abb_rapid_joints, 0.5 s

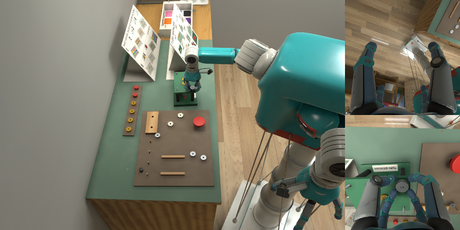R joints -54 8 63 107 51 -91 -49, -155 -587 118, -1 0 -100, 95 -31 -1, 35, tips 0 -24 123, 25 0 123, 0 24 123, -24 0 123. L joints 106 25 -65 79 -74 102 -11, 418 -7 507, 0 0 -100, 0 -100 0, 126, tips 0 73 123, 73 0 123, 0 -73 123, -73 0 123. Torso joints 664. Base. Camera 782 -120 1165, -53 -35 -77, -48 87 -6
T_ROB_R: MoveAbsJ [-54.3,7.8,62.5,107.4,50.7,-90.8,-49.4], vmax, fine, tool0;
T_ROB_R: g_MoveTo 35.0;
T_ROB_R: Set_thumb [0.0,-24.2,123.4];
T_ROB_R: Set_index [24.9,0.0,122.9];
T_ROB_R: Set_middle [0.0,24.1,123.2];
T_ROB_R: Set_ring [-24.4,0.0,122.8];
T_ROB_L: MoveAbsJ [105.7,25.2,-65.1,79.3,-74.4,102.0,-10.9], vmax, fine, tool0;
T_ROB_L: g_MoveTo 126.1;
T_ROB_L: Set_thumb [0.0,72.7,123.1];
T_ROB_L: Set_index [72.8,0.0,123.1];
T_ROB_L: Set_middle [0.0,-72.8,123.1];
T_ROB_L: Set_ring [-72.8,0.0,123.1];
Set_torso [663.9];
Set_base [0.0,0.0,0.0];

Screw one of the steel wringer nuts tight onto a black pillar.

T_ROB_R: MoveAbsJ [-55.2,8.0,61.7,107.5,51.5,-89.9,-109.2], vmax, fine, tool0;
T_ROB_R: g_MoveTo 35.5;
T_ROB_R: Set_index [25.1,0.0,123.4];
T_ROB_R: Set_middle [0.0,24.5,123.3];
T_ROB_R: Set_ring [-24.5,0.0,122.7];
Set_base [-0.1,-0.1,0.0];
